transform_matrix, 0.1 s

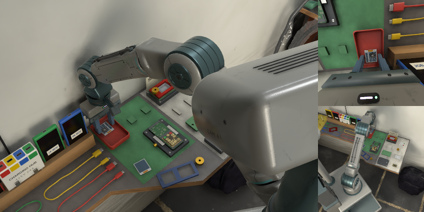R 516 394 25, -1 2 -100, -55 83 2, 40. Base. Camera -243 313 952, 65 -8 -75, -16 -99 -4
matrix: -0.834 -0.552 -0.010 0.516 -0.552 0.834 0.018 0.394 -0.001 0.020 -1.000 0.025; gripper: 0.040
base: 0.000 0.000 0.000

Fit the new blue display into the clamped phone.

matrix: -0.836 -0.548 -0.010 0.512 -0.548 0.836 0.018 0.389 -0.001 0.020 -1.000 0.044
